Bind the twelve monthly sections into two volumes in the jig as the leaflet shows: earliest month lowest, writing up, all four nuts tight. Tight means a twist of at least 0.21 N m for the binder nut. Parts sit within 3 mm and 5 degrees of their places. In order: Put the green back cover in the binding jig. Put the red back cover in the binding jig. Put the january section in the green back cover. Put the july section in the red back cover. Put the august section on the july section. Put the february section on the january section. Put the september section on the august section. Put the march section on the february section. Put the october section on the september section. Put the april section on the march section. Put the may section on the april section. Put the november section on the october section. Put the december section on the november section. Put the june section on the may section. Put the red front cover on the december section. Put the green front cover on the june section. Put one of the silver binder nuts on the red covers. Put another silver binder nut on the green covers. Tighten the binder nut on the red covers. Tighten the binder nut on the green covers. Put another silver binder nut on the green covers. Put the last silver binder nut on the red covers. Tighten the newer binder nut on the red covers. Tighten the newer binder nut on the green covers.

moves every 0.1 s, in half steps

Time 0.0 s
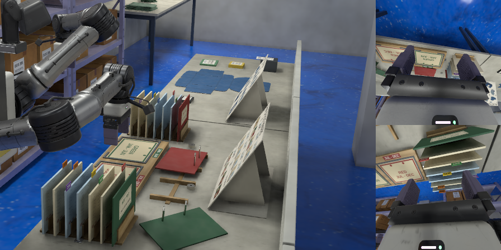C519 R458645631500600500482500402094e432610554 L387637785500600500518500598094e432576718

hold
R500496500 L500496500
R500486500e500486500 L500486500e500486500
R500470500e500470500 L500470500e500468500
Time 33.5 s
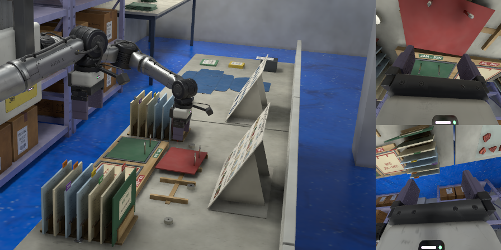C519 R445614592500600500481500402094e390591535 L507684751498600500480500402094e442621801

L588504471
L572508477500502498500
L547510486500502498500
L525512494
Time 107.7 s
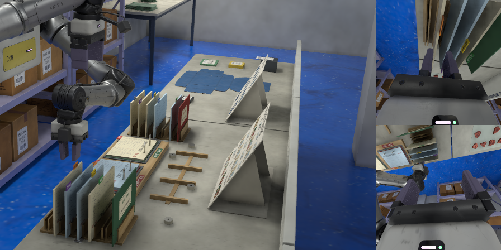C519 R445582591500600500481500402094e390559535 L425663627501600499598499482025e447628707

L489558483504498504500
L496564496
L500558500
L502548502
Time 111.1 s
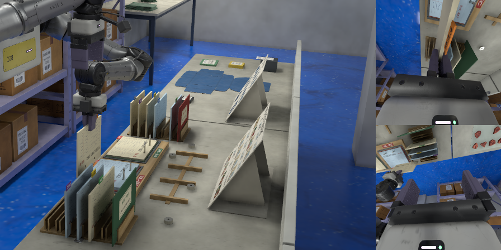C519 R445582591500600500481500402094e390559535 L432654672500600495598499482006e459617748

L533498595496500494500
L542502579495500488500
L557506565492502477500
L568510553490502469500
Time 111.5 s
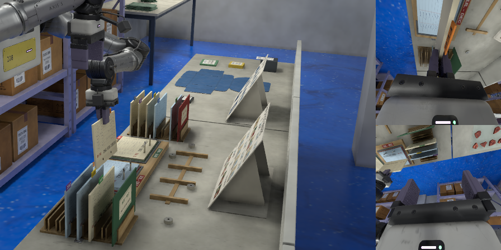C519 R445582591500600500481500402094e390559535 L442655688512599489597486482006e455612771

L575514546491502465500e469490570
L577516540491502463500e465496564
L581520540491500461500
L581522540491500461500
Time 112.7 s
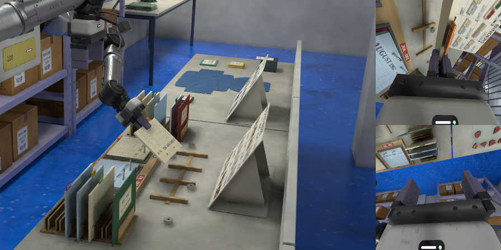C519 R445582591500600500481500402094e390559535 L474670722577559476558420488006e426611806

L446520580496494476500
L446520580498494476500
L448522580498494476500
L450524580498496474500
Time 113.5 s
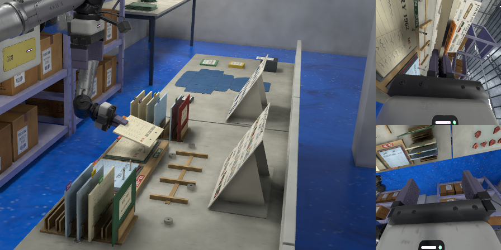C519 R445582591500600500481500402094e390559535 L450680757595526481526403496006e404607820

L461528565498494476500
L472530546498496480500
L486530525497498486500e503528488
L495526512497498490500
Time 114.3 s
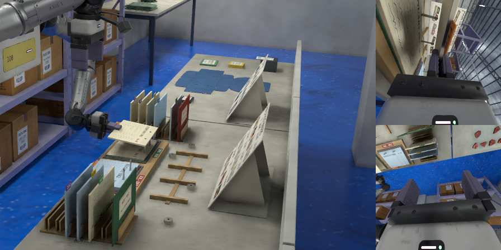C519 R445582591500600500481500402094e390559536 L445688765598510483510401498006e402614817

hold
L500500500
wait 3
L500500502500502498500
L500502502
L500508502500502500500
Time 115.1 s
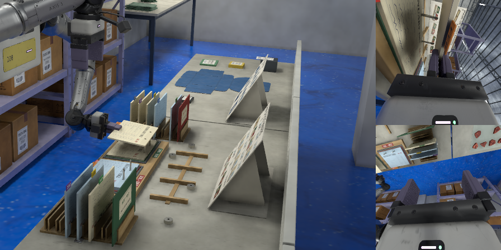C519 R445582591500600500481500402094e390559536 L445689766598510482510400498006e402614817

L500514500
L500516500
L500516500
L500516500
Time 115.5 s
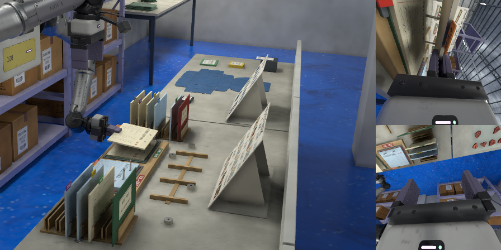C519 R445582591500600500481500402094e390559536 L445692766598510481510401498006e402617816

L500516500
L500514500
L500514500
hold
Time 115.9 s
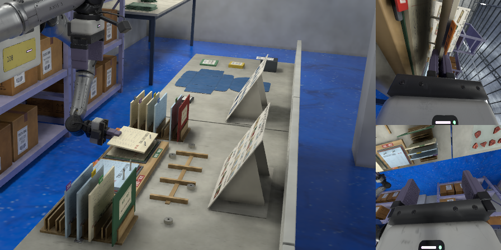C519 R445582591500600500481500402094e390559536 L445695766598510481510401498006e402619814

L500502500
hold
hold
L502510500
L502520500
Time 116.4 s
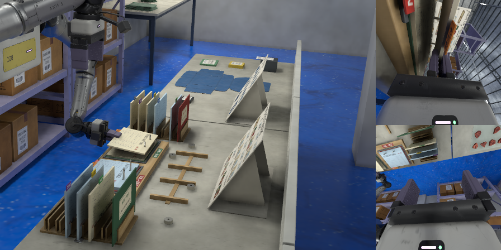C519 R445582592500600500481500402094e390559536 L445697766598510481510401498006e402620814

L500524498
L500522498500500500510
L500514500500500500507
hold
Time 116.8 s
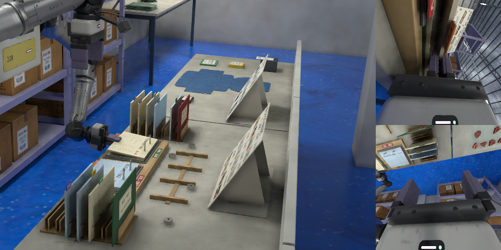C519 R445582591500600500481500402094e390559536 L445701766598510481510401498007e402624812

hold
hold
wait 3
L494500502
L486498503
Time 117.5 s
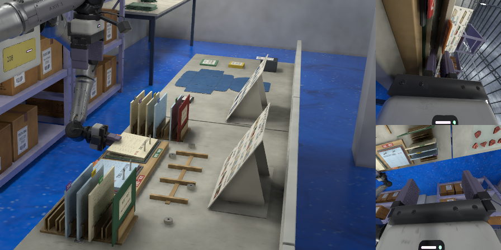C519 R445582591500600500481500402094e390559536 L444701766598510481510401498013e402624812

L473494506
L465490505
L462480499500500502500
L465468489502502506512
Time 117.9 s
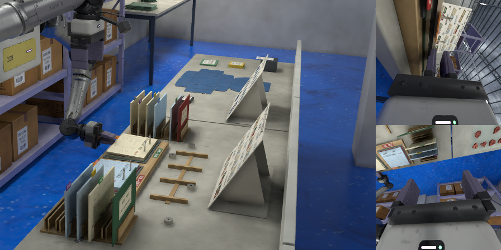C519 R445582591500600500481500402094e390559536 L439699766598510481510401498013e400622814

L480460466501504510500
L498460442503504516500e513474509
L516466417502506522500
L525474402502508528500
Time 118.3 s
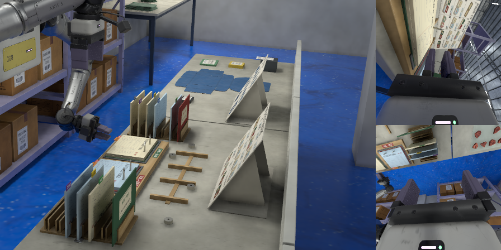C519 R445582591500600500481500402094e390559535 L437690755595523479523403496022e401617816

L528476398502508530500
L528476396502506530500
L530476396502506528500e542520471
L528474396500508530500e549520466
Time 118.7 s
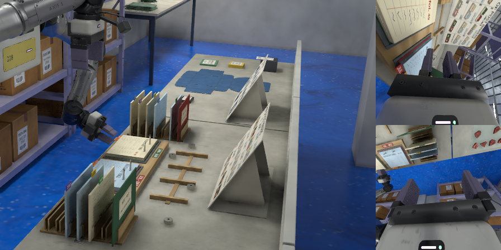C519 R445582592500600500481500402094e390559535 L443685733587543475543410493025e408620812

L526474396500508530500e551524460
L522472397500506530500e556528450
L516470397500508532500e561526442
L510468396502508532500e565524435
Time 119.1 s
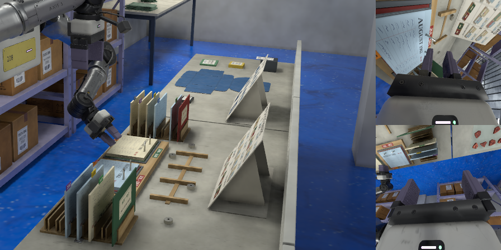C519 R445582591500600500481500402094e390559536 L448679710573561470562422491025e420625802

L502466398504510532500e568522425
L496464397506510533500e571518415
L496460399506510533500e571512407
L496460399506510533500e570506401
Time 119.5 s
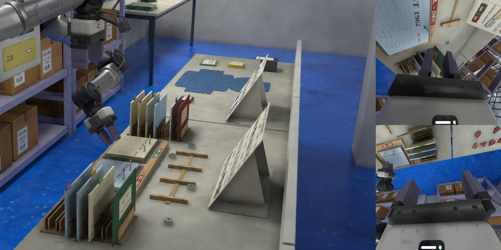C519 R445582591500600500481500402094e390559536 L448671688554577468578439484025e436629784

L494462399505510535500e566500397
L494460397505508535500
L494464397510506533500
L490470397512504529500
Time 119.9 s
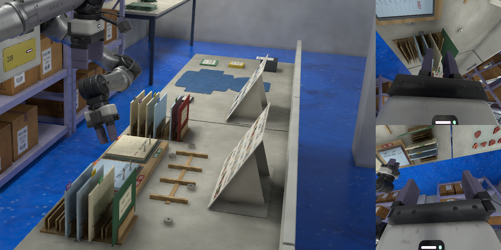C519 R445582592500600500481500402094e390559536 L448663667532590469589461477025e449629761

L486476397514498527500
L484484396518492525500
L482490396522490524500
L480494396525490520500
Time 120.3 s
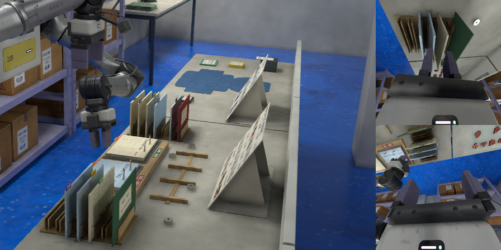C519 R445582592500600500481500402094e390559536 L445660647516597480595479476025e453628731

L481502404523490518500
L482510414519490517500
L487526435515492513500
L491542457509496509500
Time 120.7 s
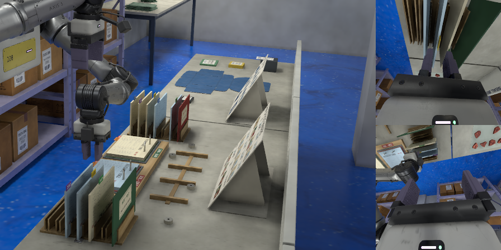C519 R445582591500600500481500402094e390559536 L441662626502600498598497482025e449627707

L496558480506498504500
L498566494
L500562500
L502550500
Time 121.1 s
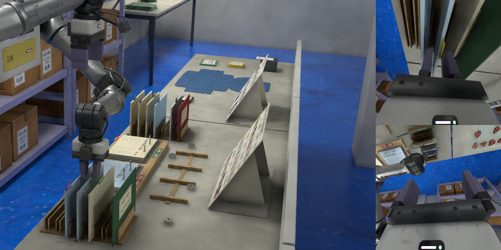C519 R445582592500600500481500402094e390559536 L441674623500600501598500482025e445631704

L502534500
L500520500
hold
L500502502
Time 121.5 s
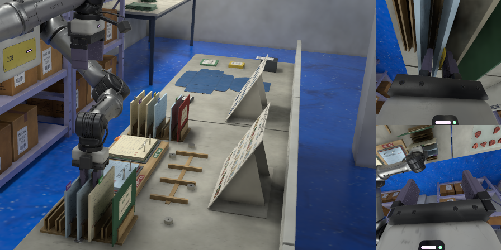C519 R445582591500600500481500402094e390559536 L441680623500600500598500482025e443633704

hold
hold
L500500500500500500475
hold
hold
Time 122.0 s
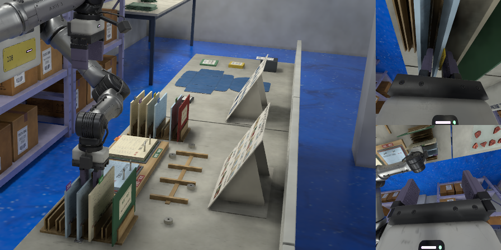C519 R445582591500600500481500402094e390559536 L441680623500600500598500482025e443633705

hold
hold
hold
hold
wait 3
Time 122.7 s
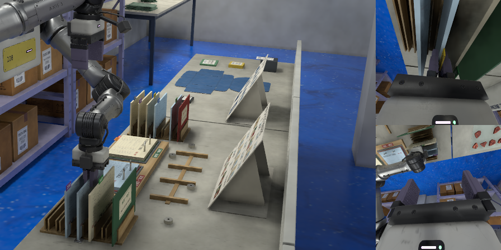C519 R445582591500600500481500402094e390559536 L441680623500600500598500482006e443633705

L500490500
L500478500
L502456506
L505440514e523476514
